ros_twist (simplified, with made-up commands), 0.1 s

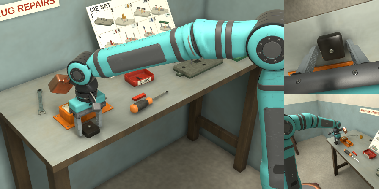R 578 384 18, 0 0 -100, -14 99 0, 66. Base. Camera -375 789 801, 71 -46 -54, -54 -84 0

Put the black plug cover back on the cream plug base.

twist: {linear: {x: -0.003, y: 0.002, z: 0.003}, angular: {x: 0.00, y: 0.00, z: 0.00}}
gripper: {position: 0.065}
cmd_vel: {linear: {x: 0.000, y: 0.000}, angular: {z: 0.00}}
